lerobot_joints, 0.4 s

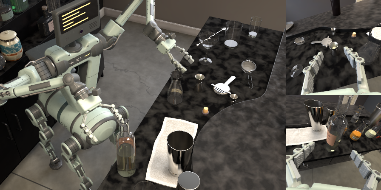R joints 128 56 -102 100 -104 66 -133, 688 -276 150, 82 2 -57, 2 -100 0, 116. L joints -11 132 31 123 -104 59 82, 586 290 118, 81 21 -55, 25 -97 0, 72. Torso joints 268. Camera 1415 -815 1119, -54 53 -66, 70 71 0
{"right_j1.pos": 127.9, "right_j2.pos": 56.5, "right_j3.pos": -101.6, "right_j4.pos": 100.2, "right_j5.pos": -104.2, "right_j6.pos": 66.0, "right_j7.pos": -133.2, "right_grip.pos": 100, "left_j1.pos": -10.6, "left_j2.pos": 132.4, "left_j3.pos": 31.4, "left_j4.pos": 123.2, "left_j5.pos": -104.0, "left_j6.pos": 59.3, "left_j7.pos": 81.8, "left_grip.pos": 62, "t1.pos": 267.7}

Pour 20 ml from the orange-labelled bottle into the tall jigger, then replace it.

{"right_j1.pos": 128.7, "right_j2.pos": 56.3, "right_j3.pos": -102.9, "right_j4.pos": 100.1, "right_j5.pos": -103.9, "right_j6.pos": 65.3, "right_j7.pos": -133.0, "right_grip.pos": 100, "left_j1.pos": -10.7, "left_j2.pos": 132.5, "left_j3.pos": 31.4, "left_j4.pos": 123.1, "left_j5.pos": -104.1, "left_j6.pos": 59.3, "left_j7.pos": 81.9, "left_grip.pos": 62, "t1.pos": 268.2}
